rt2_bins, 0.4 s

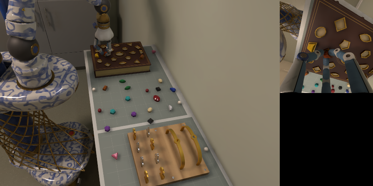R 331 242 75, 0 0 -100, 97 24 0, 15, tips 0 -16 147, 14 7 146, -13 7 147. Base. Camera 545 -653 711, -1 70 -72, 99 8 7

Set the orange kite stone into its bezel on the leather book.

0 128 128 123 128 128 128 254 128 128 128 128 128 128 128 128 128 128 128 128
